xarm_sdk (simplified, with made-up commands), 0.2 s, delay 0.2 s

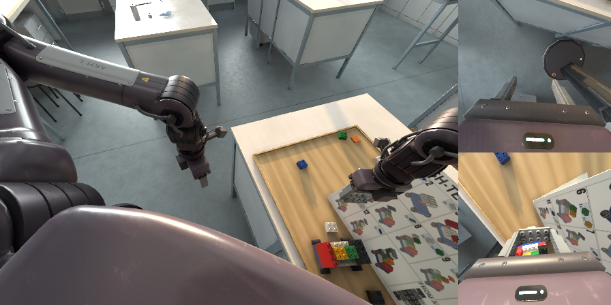R 447 -230 170, 0 0 -100, 34 -94 0, 63. L 330 224 168, 0 0 -100, -63 -78 0, 74. Base. Head 24 56. Camera 121 29 683, 51 23 -83, 40 -92 0
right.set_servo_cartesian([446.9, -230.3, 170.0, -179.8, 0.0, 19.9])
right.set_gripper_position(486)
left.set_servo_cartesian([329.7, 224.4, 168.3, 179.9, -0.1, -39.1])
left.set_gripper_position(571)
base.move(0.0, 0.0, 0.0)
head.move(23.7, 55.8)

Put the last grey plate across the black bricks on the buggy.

right.set_servo_cartesian([446.6, -231.0, 169.9, -179.7, 0.0, 19.9])
right.set_gripper_position(391)
left.set_servo_cartesian([329.4, 223.7, 168.6, 179.9, 0.0, -39.1])
base.move(2.2, 6.8, -1.5)
